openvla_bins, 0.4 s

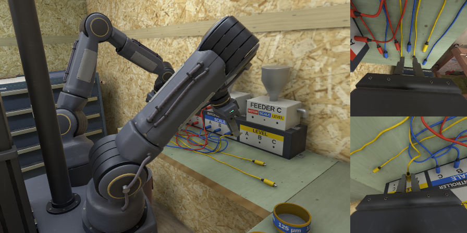R 210 54 887, 45 81 38, -28 -27 92, 12. L -90 -7 1163, -23 78 58, -75 23 -62, 22. Base. Camera 1180, -5 -95 -30

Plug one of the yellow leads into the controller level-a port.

139 145 145 124 73 111 0 131 137 129 128 126 128 51 128 128 128
